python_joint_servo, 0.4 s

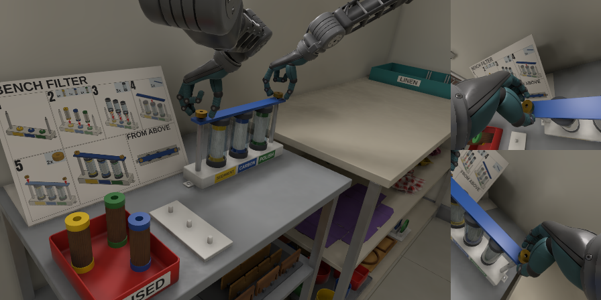R joints -11 58 -58 116 -23 -43 76, 259 -216 200, 0 -2 -100, 97 25 0, 38, tips 15 20 124, 24 73 125, 7 73 125, -10 40 66. L joints -12 25 -58 108 -34 -81 95, 261 94 202, 0 -2 -100, -89 -46 1, 38, tips 15 -20 124, 24 -73 125, 6 -73 125, -10 -41 66. Torso joints 714. Base. Camera -324 630 487, 61 -66 -44, -70 -71 9
right.servo_j([-0.187, 1.011, -1.011, 2.030, -0.406, -0.755, 1.318])
right.gripper.move(0.038)
right.move_thumb(0.015, 0.020, 0.124)
right.move_index(0.024, 0.073, 0.125)
right.move_middle(0.007, 0.073, 0.125)
right.move_ring(-0.010, 0.040, 0.066)
left.servo_j([-0.206, 0.435, -1.013, 1.885, -0.599, -1.410, 1.652])
left.gripper.move(0.038)
left.move_thumb(0.015, -0.020, 0.124)
left.move_index(0.024, -0.073, 0.125)
left.move_middle(0.006, -0.073, 0.125)
left.move_ring(-0.010, -0.041, 0.066)
torso.move(0.714)
base.move(0.000, 0.000, 0.000)

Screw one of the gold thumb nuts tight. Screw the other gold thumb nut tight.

right.servo_j([0.281, 1.162, -1.424, 1.955, 0.080, -0.294, 0.612])
right.gripper.move(0.028)
right.move_thumb(0.015, 0.025, 0.124)
right.move_index(0.024, 0.069, 0.125)
right.move_middle(0.007, 0.067, 0.125)
right.move_ring(-0.010, 0.041, 0.066)
left.servo_j([-0.252, 0.132, -0.835, 1.722, -0.680, -1.737, 2.001])
left.gripper.move(0.027)
left.move_thumb(0.015, -0.026, 0.124)
left.move_index(0.024, -0.069, 0.125)
left.move_middle(0.006, -0.068, 0.125)
